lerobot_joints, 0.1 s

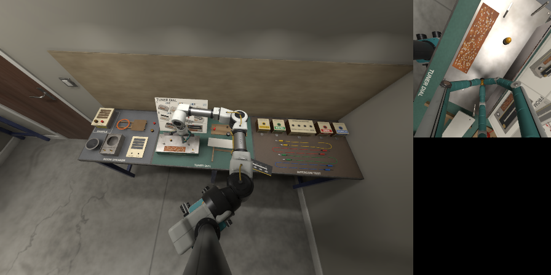R joints 79 46 -84 92 -98 88 -97, 536 -184 99, 0 0 -100, 79 -61 0, 8, tips 0 -10 199, 9 5 199, -9 6 200. Torso joints 436. Base. Head -35 62. Camera 35 -46 1080, 38 -26 -89, -57 -82 0
{"j1.pos": 78.9, "j2.pos": 46.0, "j3.pos": -83.9, "j4.pos": 91.7, "j5.pos": -98.3, "j6.pos": 87.9, "j7.pos": -96.7, "grip.pos": 5, "thumb_x.pos": 0.0, "thumb_y.pos": -9.9, "thumb_z.pos": 198.7, "index_x.pos": 8.9, "index_y.pos": 5.5, "index_z.pos": 198.7, "middle_x.pos": -9.1, "middle_y.pos": 6.1, "middle_z.pos": 199.9, "t1.pos": 436.1, "forward.pos": 0.0, "left.pos": 0.0, "turn_left.pos": 0.0, "pan.pos": -34.7, "tilt.pos": 62.1}

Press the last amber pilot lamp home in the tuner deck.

{"j1.pos": 78.9, "j2.pos": 46.0, "j3.pos": -84.0, "j4.pos": 91.7, "j5.pos": -98.3, "j6.pos": 87.9, "j7.pos": -96.7, "grip.pos": 7, "thumb_x.pos": 0.0, "thumb_y.pos": -12.5, "thumb_z.pos": 198.7, "index_x.pos": 11.9, "index_y.pos": 7.5, "index_z.pos": 198.7, "middle_x.pos": -10.8, "middle_y.pos": 6.9, "middle_z.pos": 199.2, "t1.pos": 436.1, "forward.pos": 0.0, "left.pos": -0.1, "turn_left.pos": 0.0, "pan.pos": -34.6, "tilt.pos": 62.2}
